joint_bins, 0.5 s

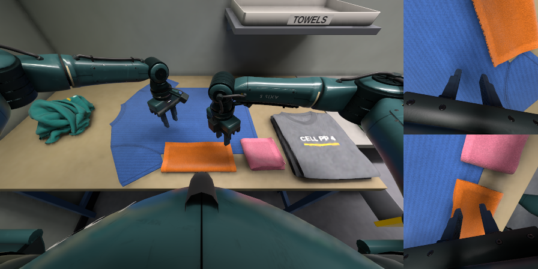R joints 85 24 -94 100 -98 92 -47, 431 -77 899, 2 -12 -99, -84 -55 5, 34. L joints 96 27 -110 81 100 -72 -76, 525 126 894, -1 -5 -100, -79 61 -2, 37. Torso joints 384. Base. Head 0 50. Camera 106 0 1308, 64 0 -77, 0 -100 0

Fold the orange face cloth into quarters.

130 101 121 140 119 131 112 80 125 139 134 144 122 129 76 85 128 128 128 128 128 128
